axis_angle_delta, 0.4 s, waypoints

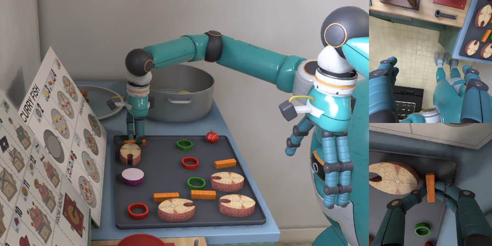R 564 -313 22, -1 -2 -100, 5 -100 2, 13, tips 0 -14 145, 12 16 146, -12 15 146. L 376 244 264, 0 0 -100, 0 -100 0, 126, tips 0 75 145, 12 -74 147, -12 -74 147. Base. Camera 776 783 651, -27 -85 -45, -96 26 8

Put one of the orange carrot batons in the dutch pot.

right position: -0.3 -0.7 4.6; rotation: -0.19 0.00 0.98 2.6; gripper: 0.0; thumb: 0.0 0.4 -0.2; index: 0.0 -0.3 -0.1; middle: 0.0 -0.3 -0.1
base: 0.0 0.0 0.0
